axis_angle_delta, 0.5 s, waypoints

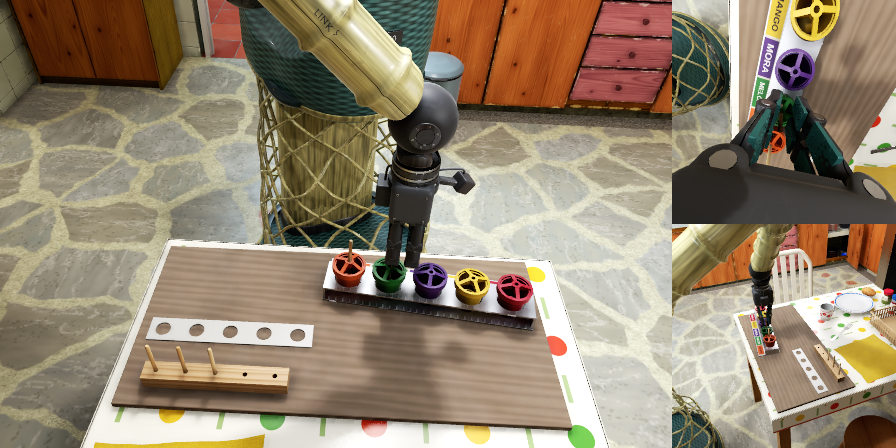R 601 -142 818, 0 0 -100, 87 -49 0, 17. Camera 1096 -445 1401, -68 26 -68, 35 94 2

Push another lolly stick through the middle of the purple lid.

position: 0.0 -0.4 2.5; rotation: -0.14 -0.93 0.34 0.1; gripper: 1.6
